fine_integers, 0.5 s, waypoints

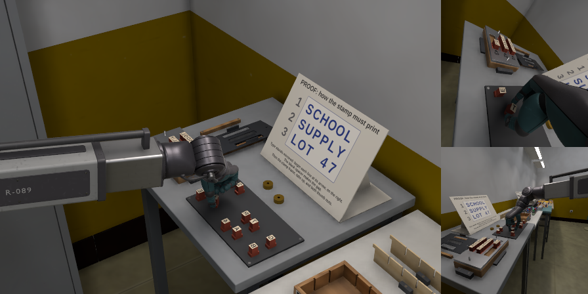R 670 53 30, 0 0 -100, 59 81 0, 9, tips 15 28 121, 15 67 123, 6 36 87, -9 31 78, -18 32 71. Base. Camera 237 -1026 963, 32 76 -56, 91 -41 -4
67017,5326,3010,9660,29893,66,891,1517,2762,12146,1539,6696,12257,629,3610,8679,-867,3130,7842,-1811,3180,7071,0,0,0

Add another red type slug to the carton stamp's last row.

67063,5362,2936,9666,29884,62,14,1527,3313,12146,1603,6078,12194,628,3608,8685,-885,3149,7802,-1742,3214,7119,-3,-1,0
